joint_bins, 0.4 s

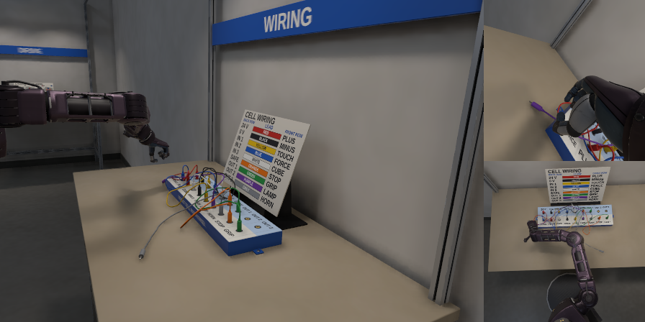R joints 88 35 -108 80 44 -57 84, 651 -188 113, 12 -4 -99, 95 -28 13, 13, tips 14 22 91, 14 57 92, 5 37 62, -8 34 56, -18 32 50. Torso joints 692. Base. Camera -501 -1035 481, 89 38 -25, 40 -92 3

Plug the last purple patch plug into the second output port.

113 101 120 98 109 110 161 41 128 128 128 128 128 128 128 128 128 128 128 128 128 128 128 128 128 128 128
